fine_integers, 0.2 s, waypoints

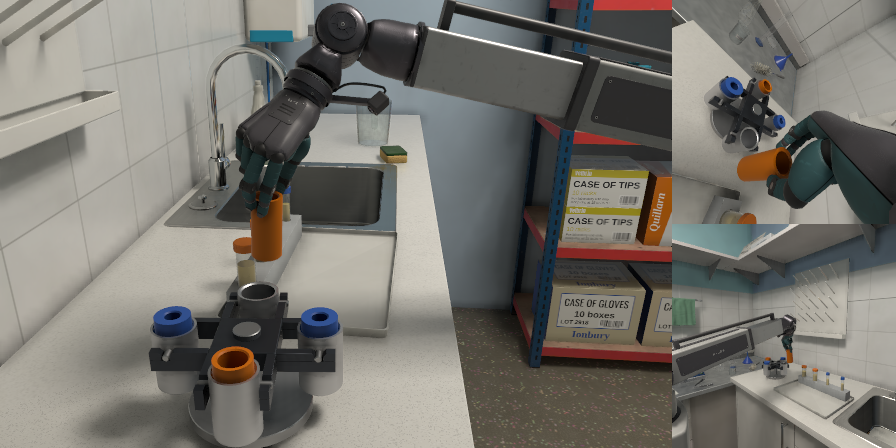R 796 108 221, 31 -14 -94, 39 92 -1, 34, tips 15 21 121, 24 71 123, 6 70 122, -8 28 65, -17 31 56. Base. Camera 691 819 465, 2 -93 -37, -100 -2 0
79565,10776,22060,5609,27451,-1105,3438,1515,2104,12125,2373,7052,12323,622,7033,12239,-826,2841,6464,-1708,3114,5617,0,0,0

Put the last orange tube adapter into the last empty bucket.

80248,15307,21519,4980,27539,-859,1940,1648,3967,11626,2244,6079,12113,599,6082,11943,-843,2865,6412,-1669,3116,5679,6,4,-1
